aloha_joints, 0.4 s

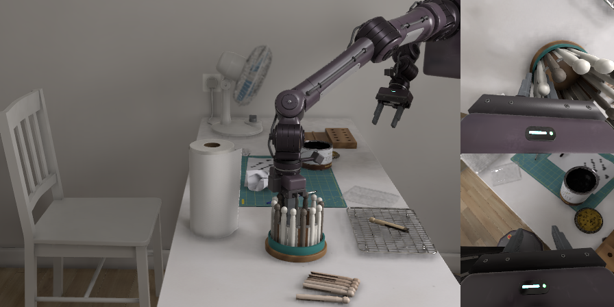R joints 80 38 -118 132 -24 -24 75, 258 59 145, 3 64 -77, 100 -7 -3, 60. L joints 50 87 -102 44 -48 33 -61, 195 773 60, 0 0 -100, -86 52 0, 22. Torso joints 758. Base. Camera -557 2003 687, 57 -76 -31, -80 -60 0
[0.877, 1.522, -1.782, 0.761, -0.830, 0.576, -1.070, 0.20, 1.389, 0.655, -2.064, 2.301, -0.413, -0.412, 1.309, 0.54, 0.758, 0.000, 0.000, 0.000]

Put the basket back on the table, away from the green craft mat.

[1.030, 1.672, -1.578, 0.843, -1.178, 0.392, -1.294, 0.20, 1.389, 0.659, -2.066, 2.302, -0.411, -0.411, 1.306, 0.54, 0.759, 0.000, 0.000, 0.000]
